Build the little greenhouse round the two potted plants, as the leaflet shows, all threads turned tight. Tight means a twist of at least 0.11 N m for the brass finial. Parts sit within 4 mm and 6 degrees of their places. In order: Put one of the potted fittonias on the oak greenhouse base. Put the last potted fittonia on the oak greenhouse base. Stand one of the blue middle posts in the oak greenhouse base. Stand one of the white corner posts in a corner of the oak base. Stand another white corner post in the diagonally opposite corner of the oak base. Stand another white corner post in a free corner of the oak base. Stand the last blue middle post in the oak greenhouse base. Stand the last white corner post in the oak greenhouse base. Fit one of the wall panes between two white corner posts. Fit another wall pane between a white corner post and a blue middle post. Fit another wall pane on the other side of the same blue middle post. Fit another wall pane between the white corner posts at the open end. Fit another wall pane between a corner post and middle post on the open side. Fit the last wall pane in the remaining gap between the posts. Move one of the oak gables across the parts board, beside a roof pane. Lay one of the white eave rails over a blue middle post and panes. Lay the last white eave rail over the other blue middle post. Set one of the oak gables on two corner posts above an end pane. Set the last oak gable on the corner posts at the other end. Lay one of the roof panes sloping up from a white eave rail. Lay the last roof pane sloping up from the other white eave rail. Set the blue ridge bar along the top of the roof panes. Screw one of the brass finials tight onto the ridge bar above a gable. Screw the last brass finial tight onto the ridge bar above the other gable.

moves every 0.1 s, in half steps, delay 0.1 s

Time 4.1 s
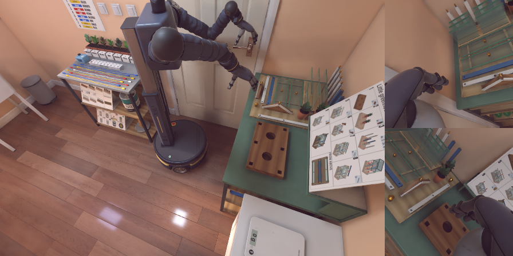C552 R551654429500600500600500497096t515488623i521606624m504606625r487607622l472604602e478567378 L574651530500600500400500503096t515512623i521394624m504394625r487393622l472396602e523658582

hold
R492498491 L502500490e506492501
R478494477 L505500475e514482499
R462488457 L508498457e523472494
R448486444e404508481 L511498441e530464486
R439484436e395472509 L515498433e533460480
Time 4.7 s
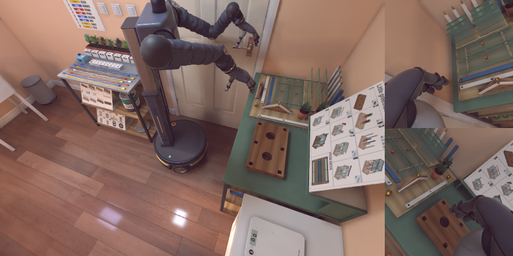C552 R545652423500600500600500497096t515488623i521606624m504606625r487607622l472604602e469570374 L575651524500600500400500503096t515512623i521394624m504394625r487393622l472396602e526655582

R436482429e388454528 L516498432e532466466
R434480427498500501500e388448543 L518498433e525478451
R430480425e398442558 L517498429e523476450
R428480419e395466555 L516500432e525464461
R428478416e386512535 L512500446e522462477
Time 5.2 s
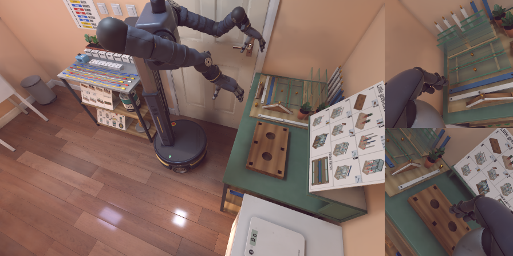C552 R528648404500600500600500497096t515488623i521606624m504606625r487607622l472604602e440560382 L580651505499600500400499503096t515512623i521394624m504394625r487393622l472396602e533646571

R430480418e387542523 L506500464e515470487
R427480421e397552523 L503498482e507484496
R428480422e407556525
R429480424
R428482422
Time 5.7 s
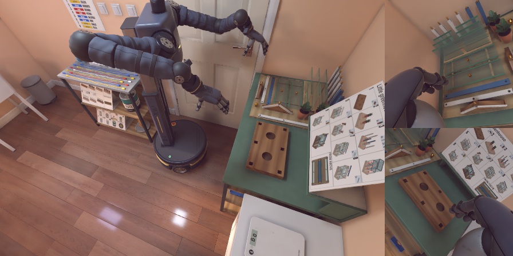C552 R508642382501600500600499497096t515488623i521606624m504606625r487607622l472604602e411569390 L581651498500600500400500503096t515512623i521394624m504394625r487393622l472396602e537640568

R428482419
R428480419 L500500500
R429480421
R431480422e472550507
R432480424e480550501
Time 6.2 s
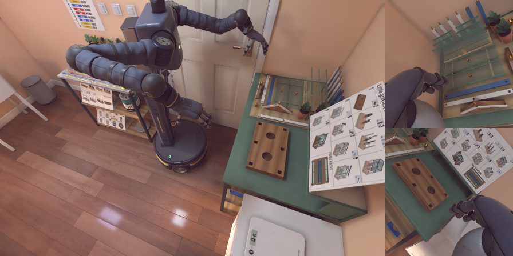C552 R489637361501600500600499497096t515488623i521606624m504606625r487607622l472604602e396583397 L581651498500600500400500503096t515512623i521394624m504394625r487393622l472396602e537640568

R438482432
R454488447
R469492466
R487494485
hold
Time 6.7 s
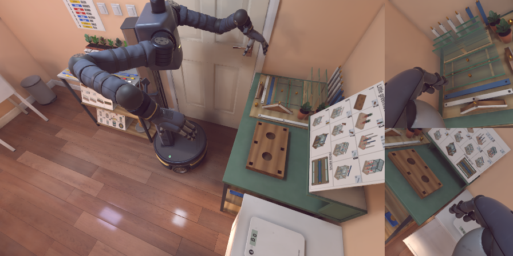C552 R477634347500600500600500497096t515488623i521606624m504606625r487607622l472604602e393591397 L581651498500600500400500503096t515512623i521394624m504394625r487393622l472396602e537640568

hold
R500500500
B502500499
B509500493
B522500483
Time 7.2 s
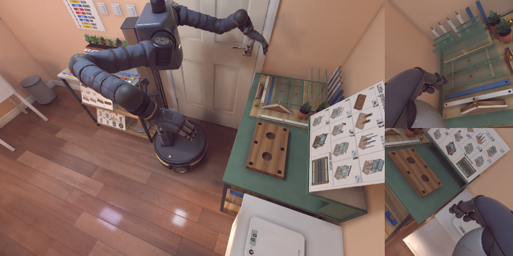C552 R476633346500600500600500497096t515488623i521606624m504606625r487607622l472604602e394591397 L582651498500600500400500503096t515512623i521394624m504394625r487393622l472396602e537640568

B535499472
R510502500 L512506498 B547498462
B555498456
L505502496 B560498454
B562497452
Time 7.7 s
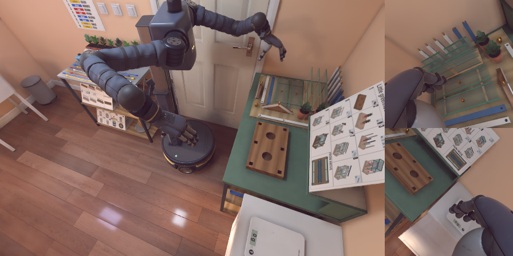C552 R479633341500600500599500484096t515488623i521606624m504606625r487607622l472604602e402591401 L603651478500600500401500516096t515512623i521394624m504394625r487393622l472396602e564640555

R496500498 B561497452
B556498458
B547498465
R498500501 B536499471
B523499482
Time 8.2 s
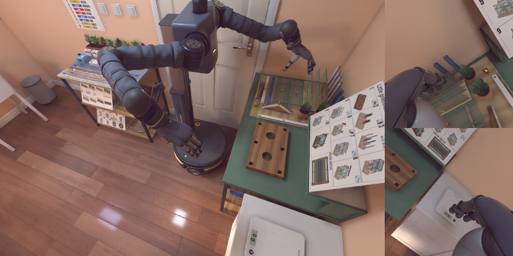C552 R483634334499600500595501469096t515488623i521606624m504606625r487607622l472604602e416591405 L627651449499600500405499532096t515512623i521394624m504394625r487393622l472396602e601640531

R494498505 L492494506 B510500493
L492496506 B502500493
B499500484
B499500471
R497500497 L499500496 B500500459
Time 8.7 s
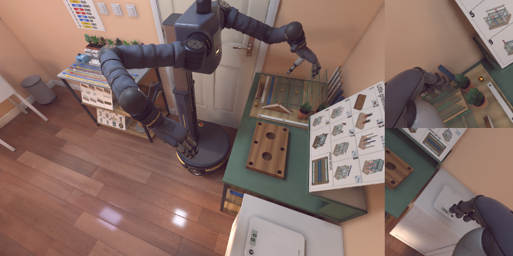C552 R478633334500600500593500464096t515488623i521606624m504606625r487607622l472604602e417591407 L627651442500600500407500536096t515512623i521394624m504394625r487393622l472396602e608640523

L501500494 B501500449
L499500496 B500500440
R497500503 B500500433
R495500504500502500500 B500500427
B500500424
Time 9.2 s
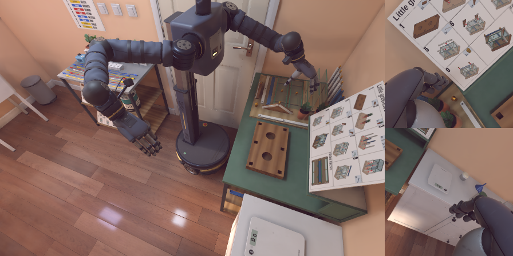C552 R444633341500600500583500445096t515488623i521606624m504606625r487607622l472604602e402591425 L613651414500600500417500555096t515512623i521394624m504394625r487393622l472396602e612640500

L500500500500502500500 B500500422
B501500422
B501500423
B500500427
B500500432
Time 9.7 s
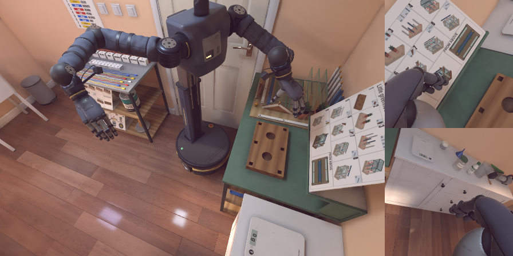C552 R403633362500600500564500423096t515488623i521606624m504606625r487607622l472604602e387591455 L586651384500600500437500577096t515512623i521394624m504394625r487393622l472396602e610640467

B500500440
B500500449
L503500500 B500500459
R504498499 B501500469
L504500502 B500500481
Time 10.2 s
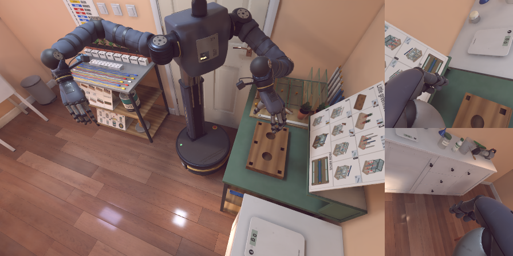C552 R380633384500600500547500412096t515488623i521606624m504606625r487607622l472604602e382591479 L563651369500600500453500588096t515512623i521394624m504394625r487393622l472396602e602640444

R503500497500498500500 L504500502500498500500
R503500497 L504500502
hold
hold
hold
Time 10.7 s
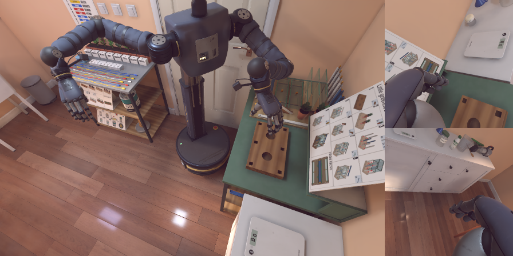C552 R378633386500600500546500411096t515488623i521606624m504606625r487607622l472604602e381591482 L561651368500600500454500589096t515512623i521394624m504394625r487393622l472396602e601640440

hold
hold
R500506500 L500506500
R500518500e500518500 L500518500e500518500
R500530500e500534500 L500530500e500532500
R500532500e500536500 L500534500e500536500
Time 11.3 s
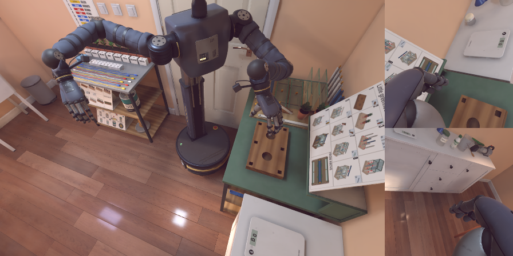C552 R378636386500600500546500411096t515488623i521606624m504606625r487607622l472604602e381592482 L561654368500600500454500589096t515512623i521394624m504394625r487393622l472396602e601641441

R500522500e500524500 L500522500e500524500
hold
hold
hold
hold
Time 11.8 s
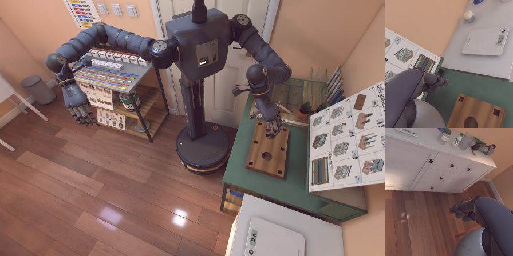C552 R378640386500600500546500411096t515488623i521606624m504606625r487607622l472604602e381598482 L561657368500600500454500589096t515512623i521394624m504394625r487393622l472396602e601647440

hold
L515506511500504500500t500494501i500506501m500507500r500507500l500505503
L533510524500510500500t500489501i500512501m500512500r500512500l500509505
L553516539500516500500t500492501i500512501m500512500r500512500l500509504
L570520551500522500500t500494500i500505500m500505500r500505500l500504502
L578522557500526500500t500499500r500504500l501503501
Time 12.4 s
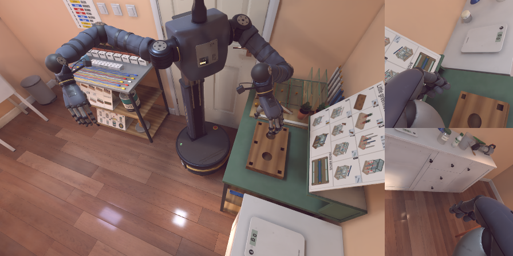C552 R378640385500600500546500411096t515488623i521606624m504606625r487607622l472604602e381598482 L567660372500600500460500592083t515503624i521406626m504404625r488404622l472404606e607649447

L580522559501530502500t500491501i500503500m500501500r500502500
L580524559501534502500t500497500i500502500m500503500l501500500
L580524559500534500500t500493500i500503500m500502500l499500500
L576522557500534500500t500502500i500499500l499500500
L574522555500536500500t500502500i500499500l500501500
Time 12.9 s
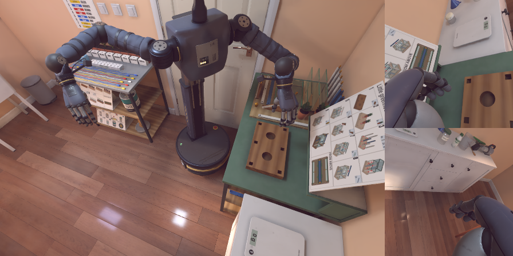C552 R378640386500600500546500411096t515488623i521606624m504606625r487607622l472604602e381598482 L587665386500600500485500599074t515497625i521409626m504407625r488407622l473405607e624652474

L572522552501536502500i500499500
L572522552501534502500
L570522551500534500500
L570522551500536500500
L569520552500536500500
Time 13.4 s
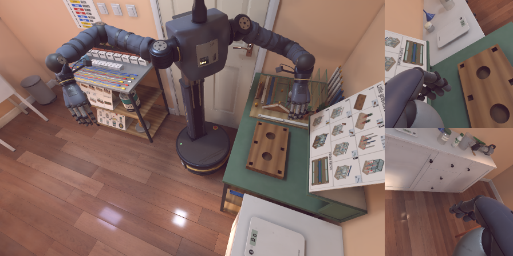C552 R378640386500600500546500411096t515488623i521606624m504606625r487607622l472604602e381598482 L608672402500600500521500598075t515498625i521408626m504408625r488407622l472406607e631648499

L572520552500534500500
L573522554500534500500
L574524555500536500500
L576524557500536500500
L578524557502536499500
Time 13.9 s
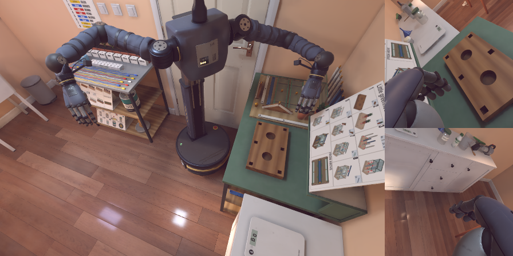C552 R378640386500600500546500411096t515488623i521606624m504606625r487607622l472604602e381598482 L626677415500600500548500588075t515498625i521408626m504408625r488407622l472406607e633643512

L578528557502534499500
L578532557500532500500
L572540552500528500500
L560546544502522499500
L534548526502514499500
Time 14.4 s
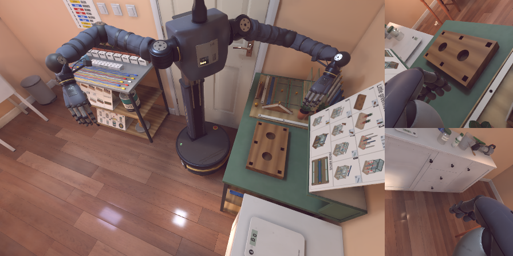C552 R378640386500600500546500411096t515488623i521606624m504606625r487607622l472604602e381598482 L647684430500600499573501569076t515498625i521408626m504408625r488407622l472406607e633642514

L513540510502508499500
L501524502
hold
hold
hold
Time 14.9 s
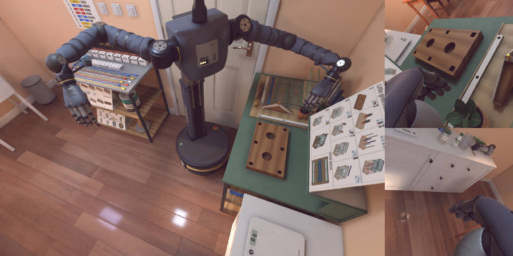C552 R378640386500600500546500411096t515488623i521606624m504606625r487607622l472604602e381598482 L653694435500600500579500562076t515498625i521408626m504408625r488407622l472406607e632645512

L500514500
L500530500e500504497
L499544498
L499548498
L499550498
